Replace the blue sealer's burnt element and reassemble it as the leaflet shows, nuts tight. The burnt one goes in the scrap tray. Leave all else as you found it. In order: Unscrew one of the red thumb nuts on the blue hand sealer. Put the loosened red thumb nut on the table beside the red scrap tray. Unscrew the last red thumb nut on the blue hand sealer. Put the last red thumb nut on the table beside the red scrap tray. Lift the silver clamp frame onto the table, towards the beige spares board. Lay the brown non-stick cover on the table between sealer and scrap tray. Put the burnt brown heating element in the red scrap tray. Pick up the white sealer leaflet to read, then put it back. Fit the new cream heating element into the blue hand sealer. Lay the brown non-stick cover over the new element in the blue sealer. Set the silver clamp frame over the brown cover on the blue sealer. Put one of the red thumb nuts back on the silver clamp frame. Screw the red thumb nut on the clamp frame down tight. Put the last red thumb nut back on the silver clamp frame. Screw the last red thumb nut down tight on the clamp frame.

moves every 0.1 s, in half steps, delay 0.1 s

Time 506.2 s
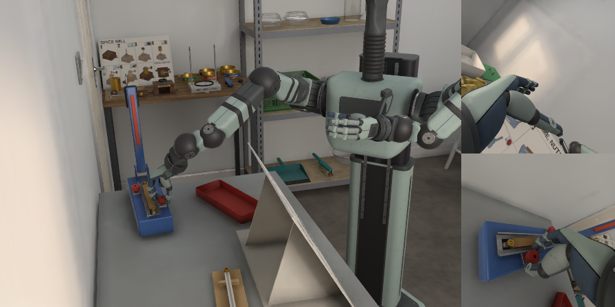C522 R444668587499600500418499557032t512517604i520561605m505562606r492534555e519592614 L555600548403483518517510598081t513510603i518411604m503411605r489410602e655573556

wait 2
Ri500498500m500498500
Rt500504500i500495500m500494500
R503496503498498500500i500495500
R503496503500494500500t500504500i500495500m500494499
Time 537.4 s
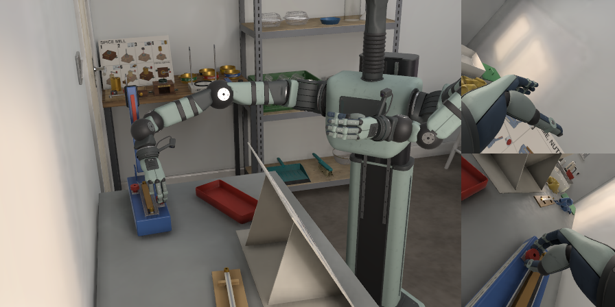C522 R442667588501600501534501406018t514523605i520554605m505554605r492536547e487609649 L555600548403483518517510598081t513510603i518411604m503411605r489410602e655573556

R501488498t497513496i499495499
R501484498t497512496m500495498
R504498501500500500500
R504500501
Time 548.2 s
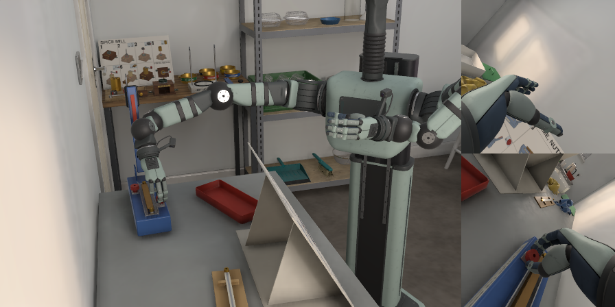C522 R442666588500600500534500406019t511522604i520554605m505554605r492536546e486610649 L555600548403483518517510598081t513510603i518411604m503411605r489410602e655573556

Rt500511498
R504498501500500500500
hold
hold
Rt501511497
hold
R504498501
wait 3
Rt501507498i500498499m500497499
Rt500501500i500499500m500499500
Rt500499500i500501500m500501500
hold
Ri500501500m500501500
Rt500499500i500502500m500502500
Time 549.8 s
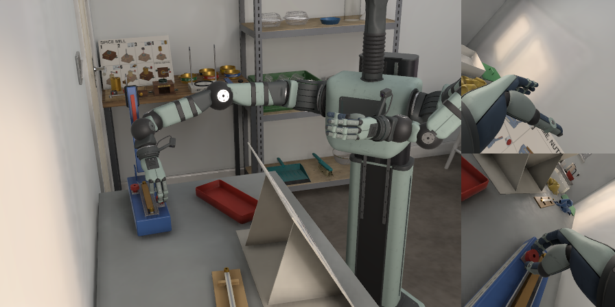C522 R442666588500600500534500406023t511520604i520555605m505556605r492536546e487610649 L555600548403483518517510598081t513510603i518411604m503411605r489410602e655573556

Rt500496500i500504500m500505500
Rt500495500m500504500
Rt500497500m500503500r500499502
Rt501500500i500502500r500499504
Rm500501500r500499504
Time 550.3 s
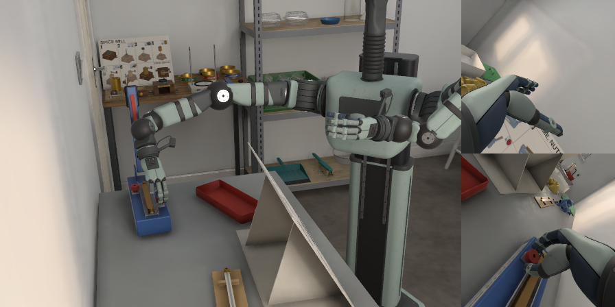C522 R442666588500600500535500406031t511516604i520559605m505560605r492536547e487610649 L555600548403483518517510598081t513510603i518411604m503411605r489410602e655573556

Rr500499505
Rr500499504
Ri500501501r500499504
hold
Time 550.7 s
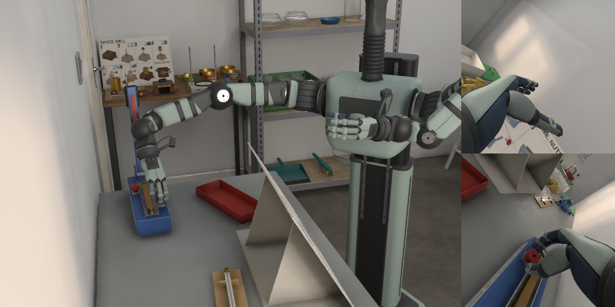C522 R442666588500600500535500406031t512517604i520561605m505561605r492535553e487610649 L555600548403483518517510598081t513510603i518411604m503411605r489410602e655573556

hold
R502500500
R500502498500502502500
hold
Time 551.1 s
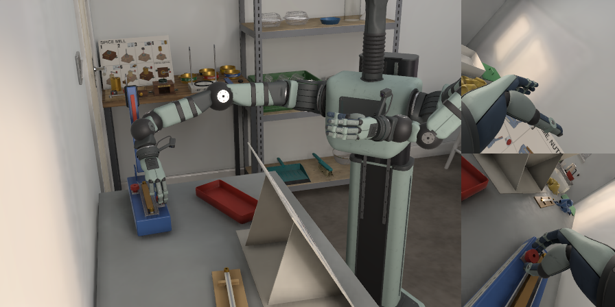C522 R442667588500600501534500406031t512517604i520562606m505561605r492534555e486610649 L555600548403483518517510598081t513510603i518411604m503411605r489410602e655573556

hold
R504498501500500502500
hold
hold
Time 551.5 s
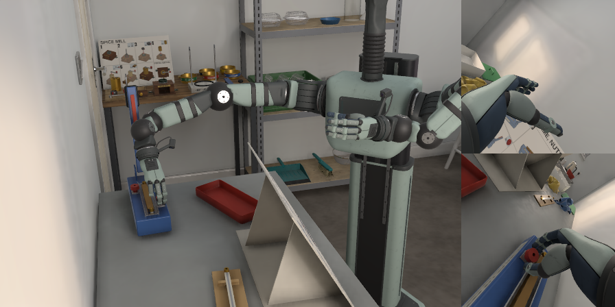C522 R442667587499600501534501406031t512517604i520562606m505561605r492534555e487611649 L555600548403483518517510598081t513510603i518411604m503411605r489410602e655573556

hold
hold
R507496502
hold
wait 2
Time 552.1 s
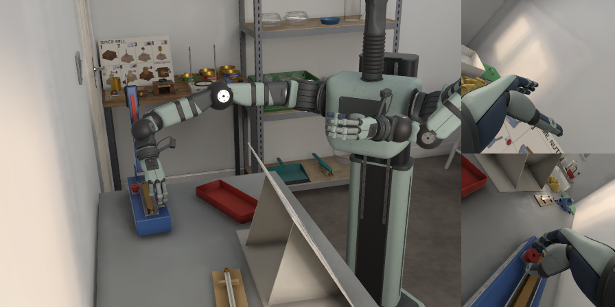C522 R442667587499600501534501406031t512517604i520562606m505561605r492534555e487610649 L555600548403483518517510598081t513510603i518411604m503411605r489410602e655573556

R504498501500502500500
R504498501500506500500
R506498501500518500500
R506498501500534500500
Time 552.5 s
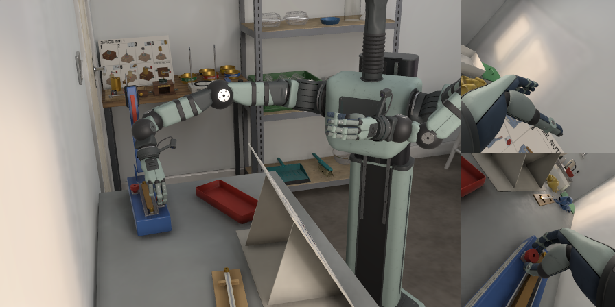C522 R442667587499600501531501405031t512517604i520562606m505561605r492534555e487609649 L555600548403483518517510598081t513510603i518411604m503411605r489410602e655573556

R506496501500552500500
R503494503498568500500
R501494504499584502500
R501496504500594502500
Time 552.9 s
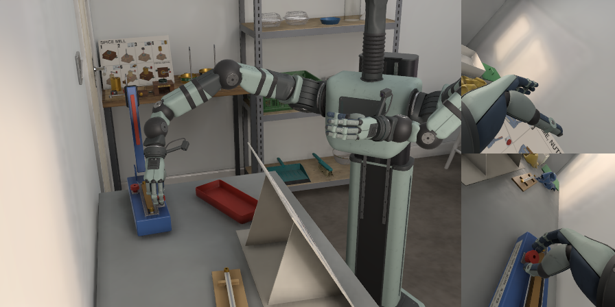C522 R442667587500600500490500401032t512517605i520562606m505561605r492534555e494592643 L555600548403483518517510598081t513510603i518411604m503411605r489410602e655573556

R501498504502596501500
R502498501500592500500
R502500501500586500500
R502500501500580500500
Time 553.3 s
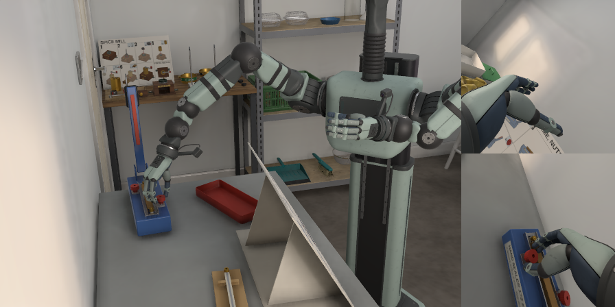C522 R442666588499600500429500429032t512517605i520562606m505561605r492534555e508578634 L555600548403483518517510598081t513510603i518411604m503411605r489410602e655573556

R504500499500578502500
R504500499502580501500
R504502499502584500500
R502502501500588500500
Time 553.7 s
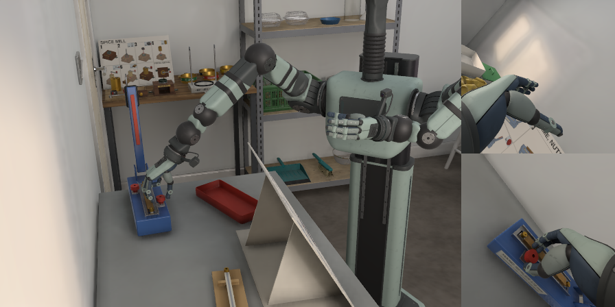C522 R442666588499600501402499480032t512517605i520562606m505561605r492534555e517577625 L555600548403483518517510598081t513510603i518411604m503411605r489410602e655573556

R502502501500584502500
R502500501500576502500
R502500501500566502500
R502500501500554502500
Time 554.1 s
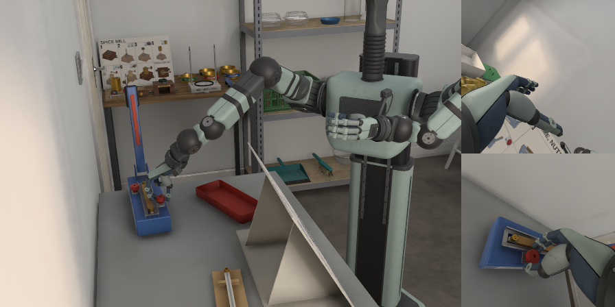C522 R443667587499600501408499538032t512517605i520562606m505561605r492534555e520585616 L555600548403483518517510598081t513510603i518411604m503411605r489410602e655573556

R502500501500534500500
R502498501500514500500
R501498504
hold
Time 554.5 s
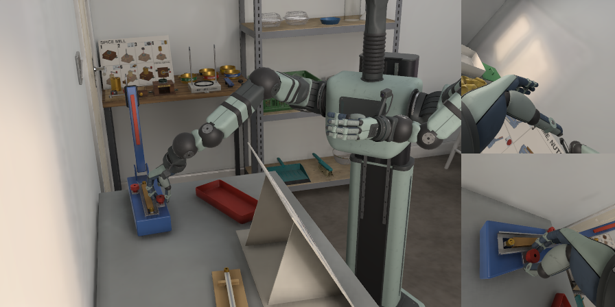C522 R443667587499600501418499557032t512517605i520562606m505561605r492534555e519592613 L555600548403483518517510598081t513510603i518411604m503411605r489410602e655573556

hold
hold
R500500502
R497500503
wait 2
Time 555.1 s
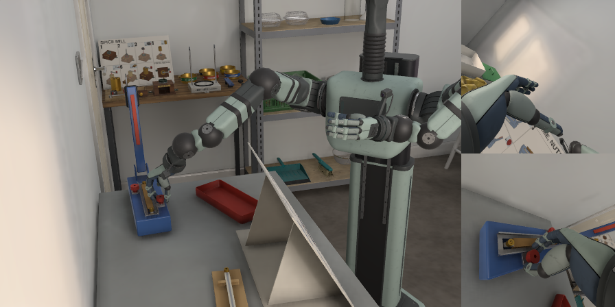C522 R443667587499600501418499557032t512517605i520562606m505561605r492534555e519593613 L555600548403483518517510598081t513510603i518411604m503411605r489410602e655573556

hold
Rt500502500i500496500m500498500
R503498503500498500500t500505500i500494500m500495500
R503498503500496500500t500505500i500493500
R502498501500492500500t501500500m500495500
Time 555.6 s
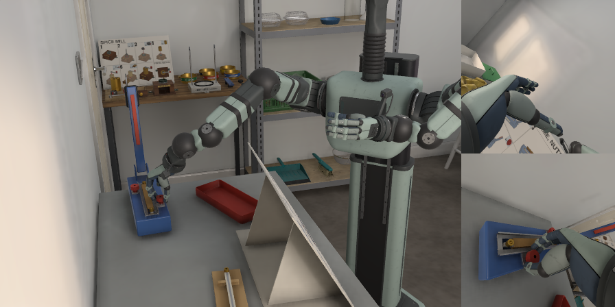C522 R443667588499600501417499556026t512519605i520557606m505558605r492534555e519593613 L555600548403483518517510598081t513510603i518411604m503411605r489410602e655573556

R500498502500482500500t500504499i500498499m500499499
R501498504500468500500t501510497i499496498m500497498r500500498
R501498504500452498500t501513497i499495498m500497498
R499498504500440498500t500513497r500500497
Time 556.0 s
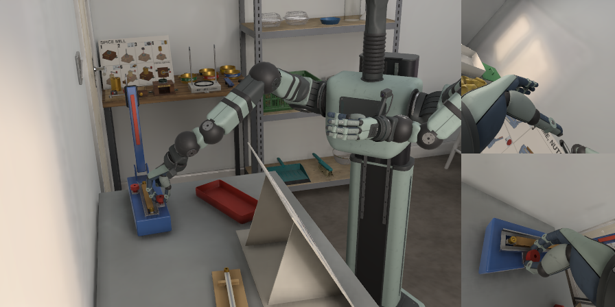C522 R443667587499600501409499540020t514522604i520554605m505555604r492534554e520589615 L555600548403483518517510598081t513510603i518411604m503411605r489410602e655573556

R499496504498426499500t500514496i499494498m500496498e496460528
R499496504498416500500t500516495i499492497m500495498r500500498
R499496504500414500500t500518494m499494498r500500498
R497496505500418500500t500519493i499491497m499493497r500500498
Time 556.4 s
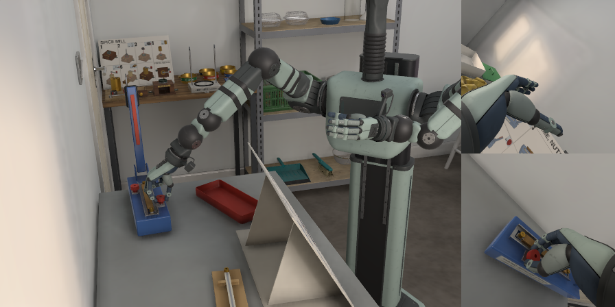C522 R442667587499600501401499486018t514523604i520553604m505555604r492534551e520580621 L555600548403483518517510598081t513510603i518411604m503411605r489410602e655573556

R497498503498422500500t500519494r500500498
R497498503498424500500t500520494i498490497m500491497r500500498
R497498503500422500500r500501498
R495498503500418500500
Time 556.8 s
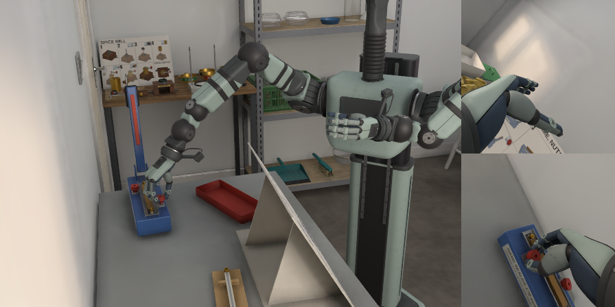C522 R442667587499600501424500435018t514523604i520553604m505554604r492534549e512577629 L555600548403483518517510598081t513510603i518411604m503411605r489410602e655573556

R497498503500410498500
R497498503500406498500t500521492r500501499
R498500500498406500500
R500502500498410500500
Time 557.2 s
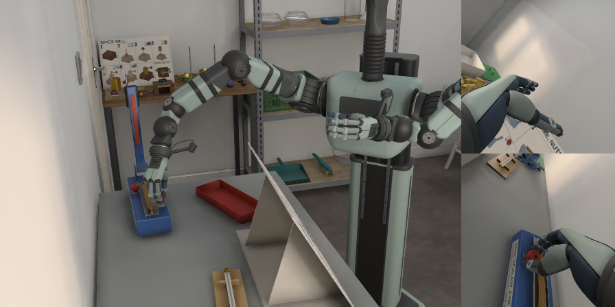C522 R442667587500600501478501402018t514522604i519552604m505554604r492536547e500585639 L555600548403483518517510598081t513510603i518411604m503411605r489410602e655573556

R498500500500426500500e441608545
R498500500500442502500
R497498503499458502500
R497498503499476502500t498522493i499492498m500494498
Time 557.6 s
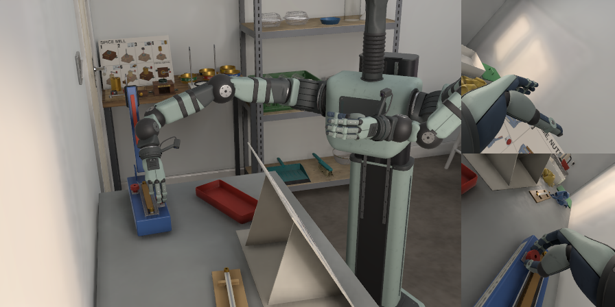C522 R443667588499600501528501404018t515522604i519552604m505553604r492536547e488604648 L555600549403483518517510598081t513510603i518411604m503411605r489410602e655573556

hold
R498498500500500500500
Rt496520493i498490496m500492496
hold
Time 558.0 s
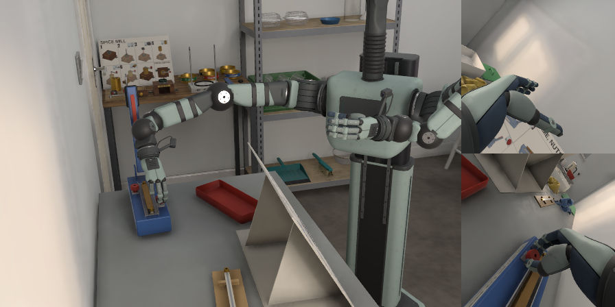C522 R442667588499600501534501406018t515523604i520553605m505554605r492536547e487611649 L555600548403483518517510598081t513510603i518411604m503411605r489410602e655573556

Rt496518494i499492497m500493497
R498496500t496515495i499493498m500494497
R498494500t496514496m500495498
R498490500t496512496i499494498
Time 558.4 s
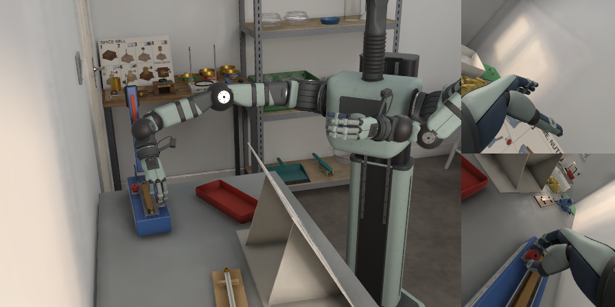C522 R442667588500600501534501406019t514523604i520553605m506555604r492536547e487611649 L555600548403483518517510598081t513510603i518411604m503411605r489410602e655573556

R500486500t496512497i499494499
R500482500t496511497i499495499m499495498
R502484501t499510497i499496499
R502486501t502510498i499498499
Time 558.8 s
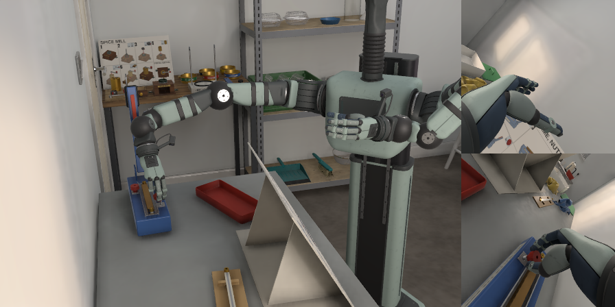C522 R442664588499600501534501406018t509523604i520551605m505556605r492536547e487610649 L555600548403483518517510598081t513510603i518411604m503411605r489410602e655573556

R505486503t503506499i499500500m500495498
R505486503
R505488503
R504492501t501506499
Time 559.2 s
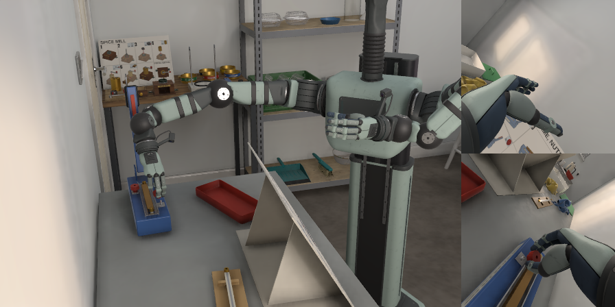C522 R442662588499600501534501406019t511522604i520553605m505556605r492536547e487609649 L555600548403483518517510598081t513510603i518411604m503411605r489410602e655573556

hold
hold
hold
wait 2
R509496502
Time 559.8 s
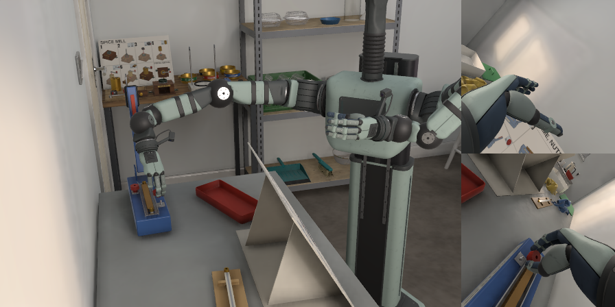C522 R442661588499600501534501406019t511522604i520553605m505556605r492536547e487608649 L555600548403483518517510598081t513510603i518411604m503411605r489410602e655573556

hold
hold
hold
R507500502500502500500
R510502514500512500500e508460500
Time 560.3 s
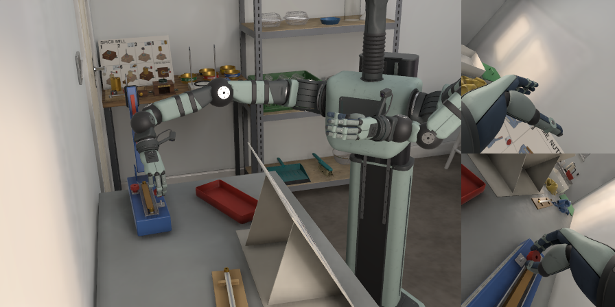C522 R442661588499600501534501406019t511522604i520553605m505556605r492536547e487607649 L555600548403483518517510598081t513510603i518411604m503411605r489410602e655573556

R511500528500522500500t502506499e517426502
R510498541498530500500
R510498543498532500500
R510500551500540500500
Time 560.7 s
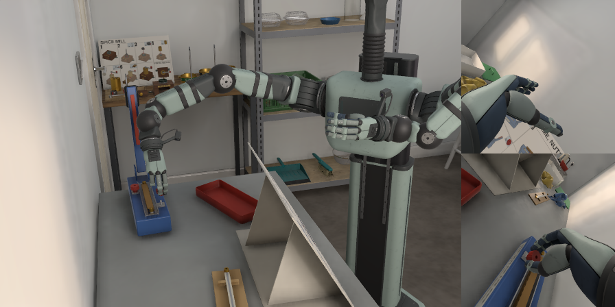C522 R443662592499600501521501402019t512522604i520553605m505555604r492536547e490594649 L555600548403483518517510598081t513510603i518411604m503411605r489410602e655573556

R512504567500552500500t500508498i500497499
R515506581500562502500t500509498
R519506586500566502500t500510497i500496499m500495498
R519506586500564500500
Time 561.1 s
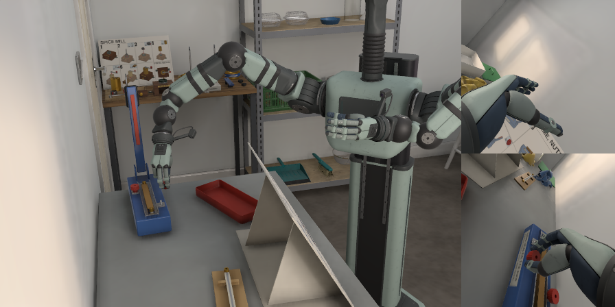C522 R445663605499600500485500401019t513522604i520553605m505555604r492536547e499578649 L555600548403483518517510598081t513510603i518411604m503411605r489410602e655573556

R518508584500564500500t501511498i499495499m500493498
R518510582502564500500t501510498
R517510580502564500500
R516512576500564500500
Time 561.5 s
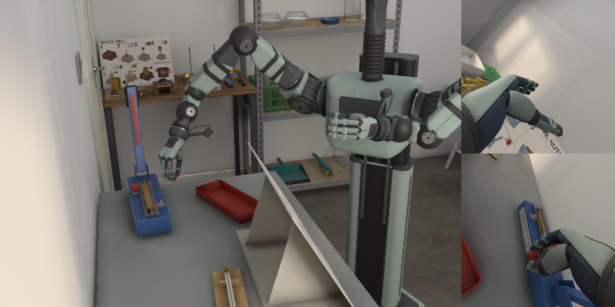C522 R449665623498600500441499419018t513523604i520552605m505555605r492536547e508568650 L555600548403483518517510598081t513510603i518411604m503411605r489410602e655573556

R515518570500564500500
R511532555500564500500e511508460
R508552533500564500500
R506560515500548500500
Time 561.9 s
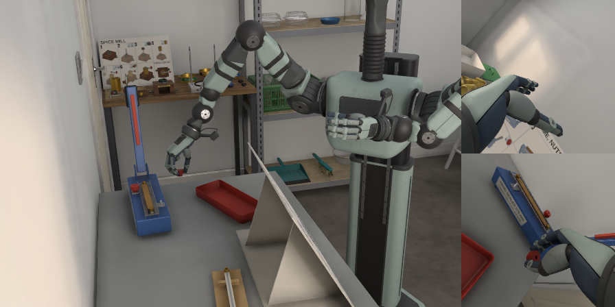C522 R451669638498600500411499455018t513523604i520552605m505555605r492536547e512565647 L555600549403483518517510598081t513510603i518411604m503411605r489410602e655573556

R503552505500522500500
R501538504
R501526504
R503516503
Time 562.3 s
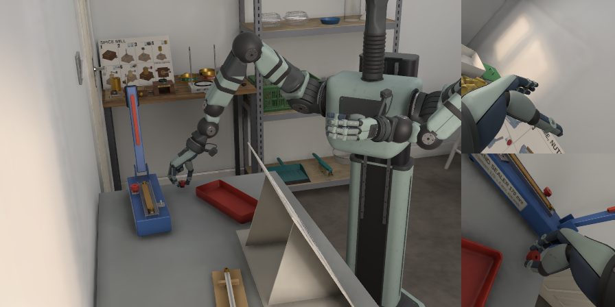C522 R452680639499600500403499475018t513523604i520552605m505555605r492536547e509572640 L555600548403483518517509598081t513510603i518411604m503411605r489410602e655573556

R502510500
R502506500
hold
hold
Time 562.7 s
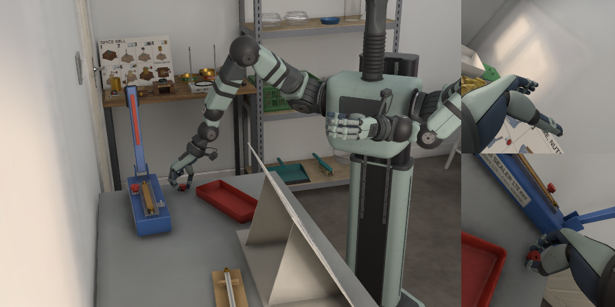C522 R452683639498600500403499475018t513523604i520552605m505555605r492536547e507574639 L555600548403483518517510598081t513510603i518411604m503411605r489410602e655573556

Ri499497499
Rt500505499i500498500m500497499
Rt500499500i501500500m500499500
Ri500501500m500501500
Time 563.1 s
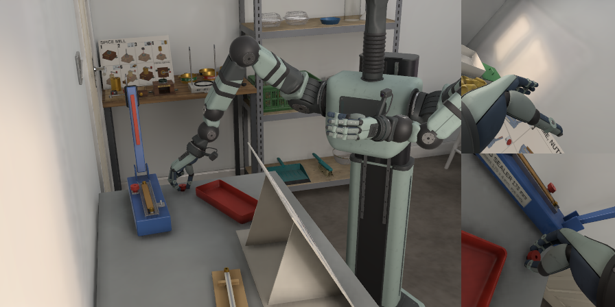C522 R452683639498600500403499475019t513522604i520552605m505555605r492536547e507574639 L555600548403483518517510598081t513510603i518411604m503411605r489410602e655573556

hold
Rt500499500i499501500m500501500
Ri500502500m500502500
Rt500495500i500506500m500506500r500500501
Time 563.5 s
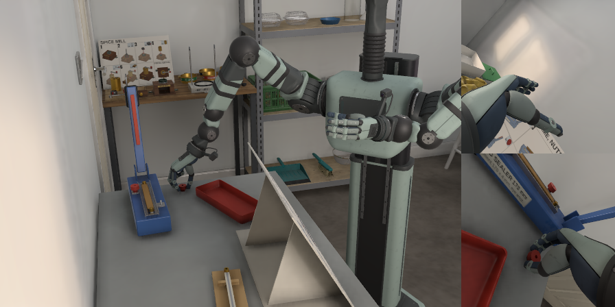C522 R452683639499600500403499475022t513521605i520554606m505557605r492536547e507574639 L555600548403483518517510598081t513510603i518411604m503411605r489410602e655573556

Rt500494500i500509500m500507500r500499504
Rm500505500r500499504
Rt500498500r500499505
Rr500499504
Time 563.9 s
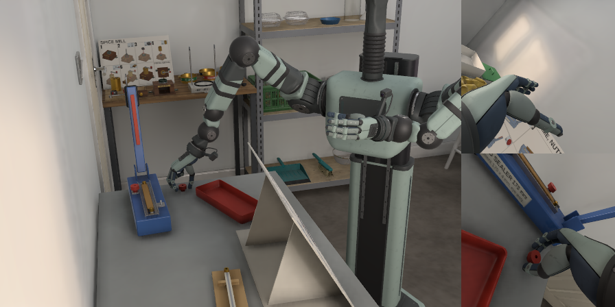C522 R452683639499600500403499475035t513515605i520562606m506563605r492535550e507575639 L555600548403483518517510598081t513510603i518411604m503411605r489410602e655573556

Ri500501500r500499504
R500494500
R500486500
R502476500
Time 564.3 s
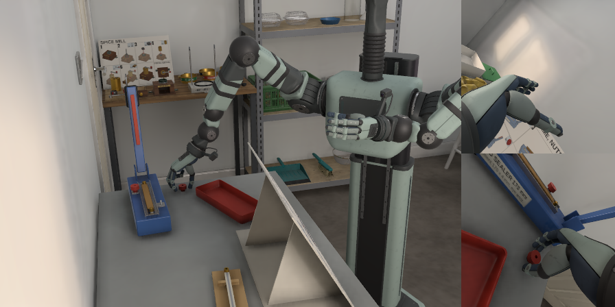C522 R452683639499600500403499475036t513515605i520563606m506564605r492534555e507574639 L555600548403483518517510598081t513510603i518411604m503411605r489410602e655573556

R504466501
R502442501500508500500
R502414501500522500500
R496398493500532500500
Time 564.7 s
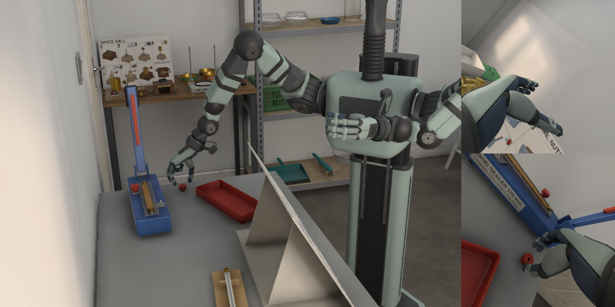C522 R452676639499600500403499477036t513515605i520564606m506564605r492534555e512569640 L555600548403483518517510598081t513510603i518411604m503411605r489410602e655573556

R486394485500538500500
R465414467500540500500
R442446448500542498500
R426474433500540498500
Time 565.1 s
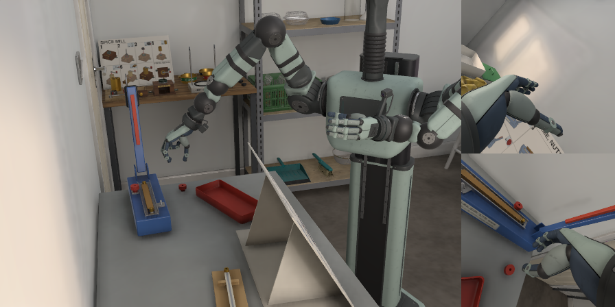C522 R448655636498600500400498503036t513515605i520564606m506564605r492534555e526561637 L555600548403483518517510598081t513510603i518411604m503411605r489410602e655573556

R419490429500536500500
R419500429500534502500
R422504430500534502500
R432522440500536500500
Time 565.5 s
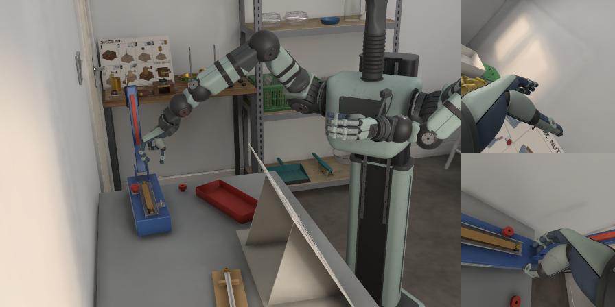C522 R432652621499600500405499530036t513515605i520564606m506564605r492534555e519571629 L555600548403483518517510598081t513510603i518411604m503411605r489410602e655573556

R448548453500536500500
R468548471499528502500
R487524489
hold
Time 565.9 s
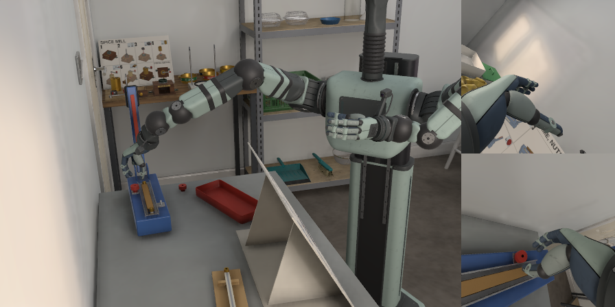C522 R420660610500600500415500553036t513515605i520564606m506564605r492534555e508589624 L555600548403483518517509598081t513510603i518411604m503411605r489410602e655573556

hold
R504496501500500500500
hold
R500502500t500502500i500498500m500498500
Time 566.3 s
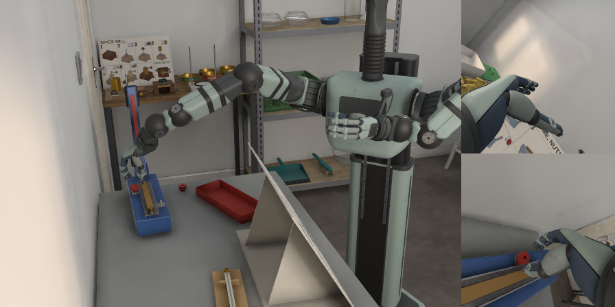C522 R420660610499600500416499554036t513515605i520564606m506564605r492534555e508590623 L555600548403483518517510598081t513510603i518411604m503411605r489410602e655573556

R500512502t500504500m500499500
R501520504502500500500t500508499i499496500m500497500r500500498
R501526504t500501500i500499500m499500500r499500500
R502524501m500499500r500500501
